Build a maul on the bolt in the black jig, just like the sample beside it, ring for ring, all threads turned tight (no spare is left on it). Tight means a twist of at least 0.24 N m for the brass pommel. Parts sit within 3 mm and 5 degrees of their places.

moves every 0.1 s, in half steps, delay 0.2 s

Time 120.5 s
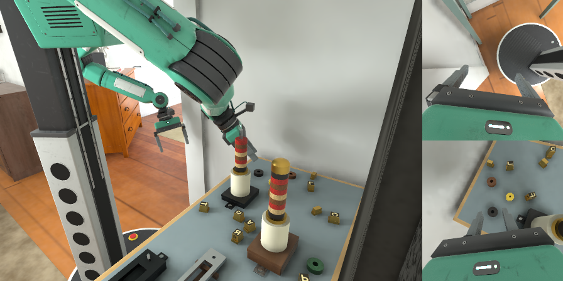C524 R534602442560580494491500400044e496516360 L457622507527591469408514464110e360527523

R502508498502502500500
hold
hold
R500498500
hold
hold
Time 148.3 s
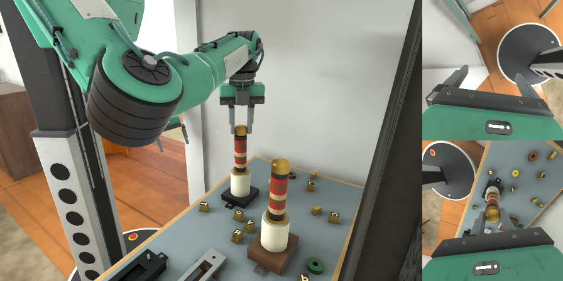C524 R517566410500600500600500492034e474519328 L456622507527591469408514464110e360527523

hold
R498500500500452500511
R498500502500406500500e524464484
R498498500500388500500
R498498500500388502500
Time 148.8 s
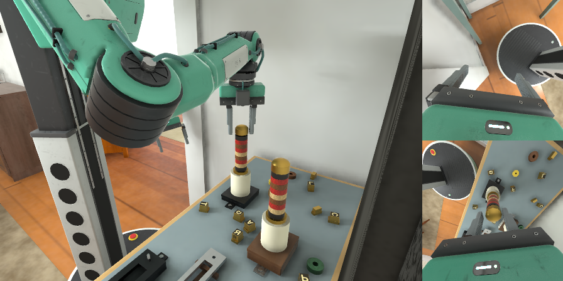C524 R517566410500600500600500509045e474520328 L456622507527591469408514464110e360527523

R498498500500386502500
R500498502500386502500e525460491
R498496502500388502500
R498496500500388500500
R498498500500388500500e521464494
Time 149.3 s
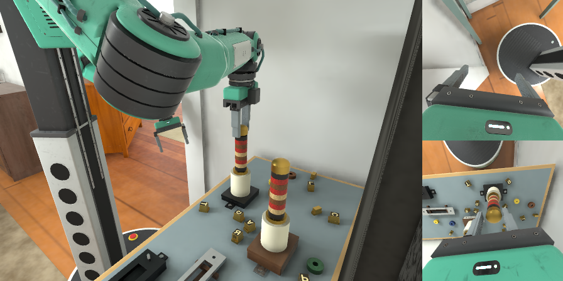C524 R517566410500600500543500590045e480509325 L456622507527591469408514464110e360527523

R498498500500386502500
R498498502500386502500
R498498502500386502500
R498498500500386502500e520462500
R500498500500388500500
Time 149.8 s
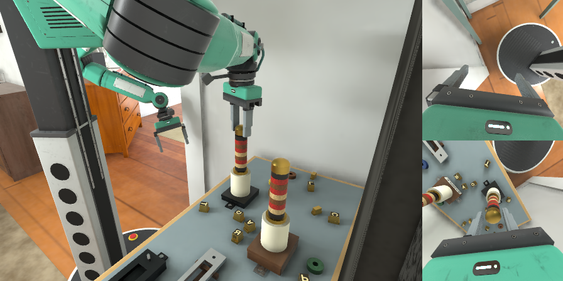C524 R517566410500600500444500583045e486500323 L457622507527591469408514464110e360528524

R500498502500388500500
R498498502500388502500
R498496500500386502500e518466504
R498498500500386500500
R498498502500386500500
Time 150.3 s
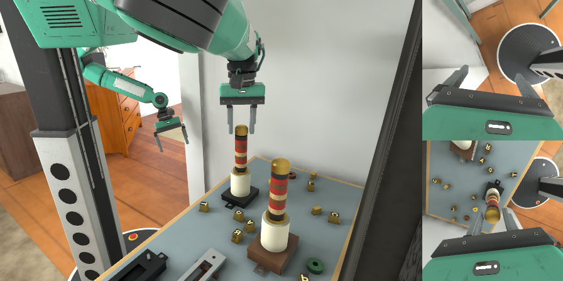C524 R517566410499600500400499495045e490492323 L456622507527591469408514464110e360527523

R498498502500388500500
R498498500500388500500e517466508
R498498500500386500500
R500496500498386500500
R498498502498388502500
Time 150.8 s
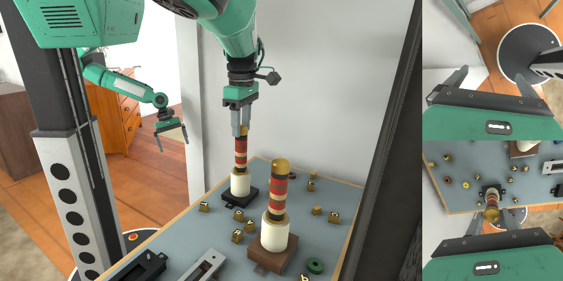C524 R517566410500600500453500411045e494483324 L457622507527591469408514464110e360527523

R498498502500388502500
R498498500500386500500
R498498500500386500500e513468509
R498498500500402502460
R498498500500480500460
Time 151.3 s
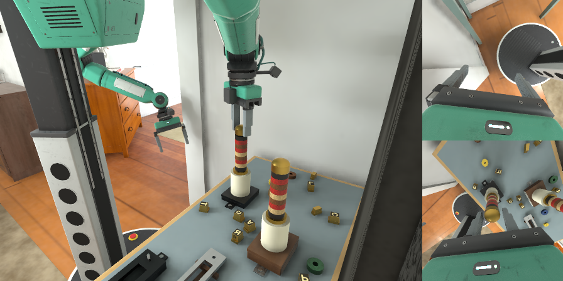C524 R517566410500600500553500415045e497476326 L457622507527591469408514464110e360528524

R498498502500562498462
R498498500500604498500
R498498500500614498500e489528493
R498498500500614498500
R500498500500612498500
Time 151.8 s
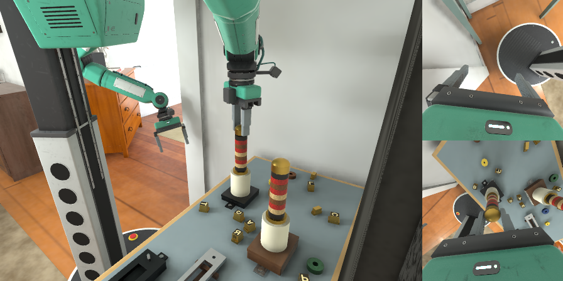C524 R517566411500600500542500409035e498476326 L457622507527591469408514464110e360527523

R500498500500612498500e489526495
R498498500500614498500
R496500500500614498500
R498500498500612500500
R498500498500614500500e488526497
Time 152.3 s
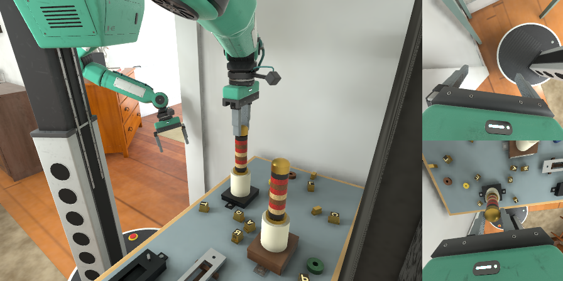C524 R517566411500600500435500424035e494483324 L456622507527591469408514464110e360527524

R498500500500614498500
R496500500500614498500
R498500500500614498500
R498500500500614498500e486530500
R498500500500614498500
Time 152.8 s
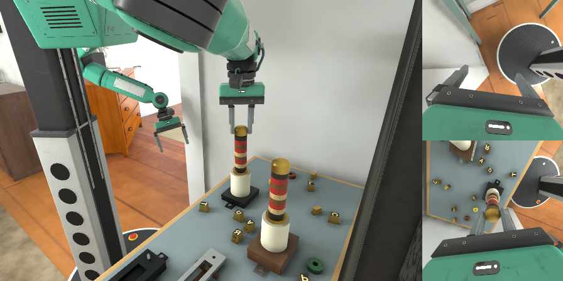C524 R517566410500600500400500507035e490491323 L457622507527591469408514464110e360528524

R500500500500614498500
R498500500500612498500
R498500500498612498500e484530502
R498500500498612498500
R498500500498614498500
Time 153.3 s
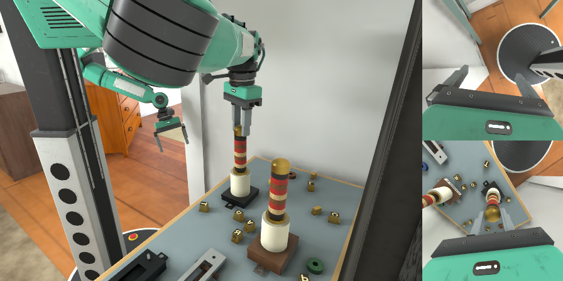C524 R517566410499600501464499593035e485500323 L456622507527591469408514464110e360528524

R498500500498614498500e481534506
R498502500498612498500
R498502500498614498500
R496502500500614498500e479538510
R496502500500612498500
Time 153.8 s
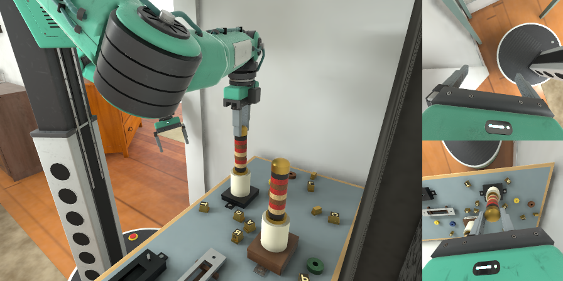C524 R517566410500600500553500584035e481509324 L456622507527591469408514464110e360527523

R496502500500614500500
R496502502500606500500e478536516
R496502502500568500500
hold
hold
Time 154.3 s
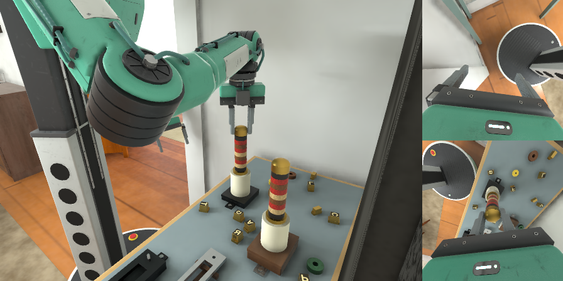C524 R517566410500600500600500499035e475519328 L456622507527591469408514464110e360528523

hold
R498500500500454500510
R498500502500408500500
R500500502500386500500e526458485
R498498502500386502500
